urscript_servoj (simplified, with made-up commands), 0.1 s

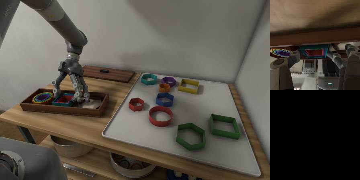R joints -23 54 -9 79 -13 101 71, 518 199 51, -60 3 -80, -9 -100 2, 78, tips 0 -52 176, 30 104 172, 0 49 178, -30 103 173. Torso joints 749. Base. Camera 15 -272 458, 82 21 -53, 24 -97 -2
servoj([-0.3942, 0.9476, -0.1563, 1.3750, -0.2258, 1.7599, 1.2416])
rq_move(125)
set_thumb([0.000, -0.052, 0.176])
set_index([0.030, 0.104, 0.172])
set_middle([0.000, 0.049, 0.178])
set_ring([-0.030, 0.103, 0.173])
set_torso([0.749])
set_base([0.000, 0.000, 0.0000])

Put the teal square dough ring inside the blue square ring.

servoj([-0.3947, 0.9554, -0.1565, 1.3767, -0.2165, 1.7443, 1.2464])
rq_move(149)
set_thumb([0.000, -0.048, 0.175])
set_index([0.030, 0.103, 0.172])
set_middle([0.000, 0.042, 0.177])
set_ring([-0.030, 0.103, 0.172])
set_base([0.000, 0.000, -0.0002])
